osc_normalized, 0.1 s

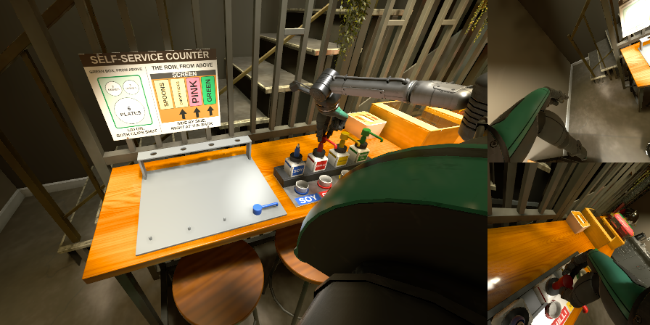R 322 -706 172, -1 0 -100, -1 -100 0, 20, tips 15 28 124, 24 62 125, 6 63 125, -10 43 56, -22 42 51. L 324 377 537, 0 0 -100, -100 0 0, 96, tips 15 12 123, 21 -106 124, 4 -106 125, -13 -107 122, -28 -104 102. Base. Head -45 36. Camera 66 -60 524, 57 -57 -59, -71 -71 1

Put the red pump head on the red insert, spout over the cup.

[0.000, 0.000, 0.000, 0.000, 0.000, 0.000, 0.90, 0.000, 0.000, 0.000, 0.000, 0.000, 0.000, 0.000, 0.000, 0.000, 0.000, 0.000, 0.000, 0.000, 0.000, 0.000, 0.000, 0.000, 0.000, 0.000, 0.000, 0.000, -1.00, 0.000, 0.000, 0.000, 0.000, 0.000, 0.000, 0.000, 0.000, 0.000, 0.000, 0.000, 0.000, 0.000, 0.000, 0.000, 0.000, 0.000, 0.000, 0.000, 0.000]
